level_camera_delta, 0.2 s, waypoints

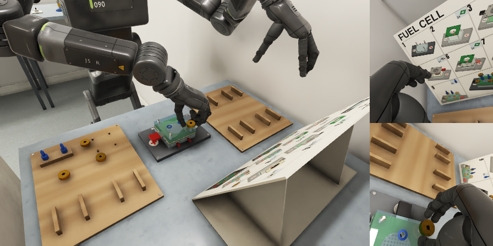R 28 383 467, 0 100 0, 95 0 30, 28, tips 16 26 124, 23 68 125, 7 69 125, -10 41 64, -22 39 58. L 241 211 489, -1 100 0, -80 0 59, 96, tips 15 12 123, 21 -106 124, 4 -106 125, -13 -107 122, -28 -105 102. Base. Camera 446, 2 64 77, 100 -3 0

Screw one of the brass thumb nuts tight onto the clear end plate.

R500500500500459500501t500500500i500500500m500500500r500500501l501500501 L500500500t500500500i500500500m500500500r500501500l500500500 B500500500
